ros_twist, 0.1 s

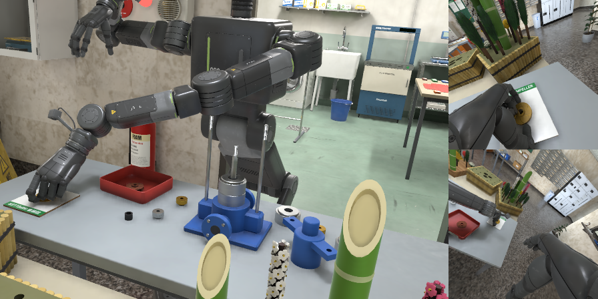R 292 -340 323, 0 0 -100, 100 0 0, 96, tips 15 -12 123, 21 106 124, 4 106 125, -13 107 122, -28 104 102. L 611 -185 3, 6 -30 -95, -98 -22 0, 31, tips 16 -15 107, 16 -78 108, 6 -44 75, -10 -40 66, -22 -39 60. Base. Camera 1184 612 455, -83 -45 -31, -50 86 7

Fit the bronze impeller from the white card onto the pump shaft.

right_twist: {linear: {x: 0.000, y: 0.000, z: 0.000}, angular: {x: 0.00, y: 0.00, z: 0.00}}
right_gripper: {position: 0.096}
right_thumb: {thumb_x: 0.000, thumb_y: 0.000, thumb_z: 0.000}
right_index: {index_x: 0.000, index_y: 0.000, index_z: 0.000}
right_middle: {middle_x: 0.000, middle_y: 0.000, middle_z: 0.000}
right_ring: {ring_x: 0.000, ring_y: 0.000, ring_z: 0.000}
right_little: {little_x: 0.000, little_y: 0.000, little_z: 0.000}
left_twist: {linear: {x: 0.000, y: 0.000, z: 0.000}, angular: {x: 0.00, y: 0.00, z: 0.00}}
left_gripper: {position: 0.030}
left_thumb: {thumb_x: 0.000, thumb_y: 0.000, thumb_z: 0.000}
left_index: {index_x: 0.000, index_y: 0.000, index_z: 0.000}
left_middle: {middle_x: 0.000, middle_y: 0.000, middle_z: 0.000}
left_ring: {ring_x: 0.000, ring_y: 0.000, ring_z: 0.000}
left_little: {little_x: 0.000, little_y: 0.000, little_z: 0.000}
cmd_vel: {linear: {x: 0.000, y: 0.000}, angular: {z: 0.00}}
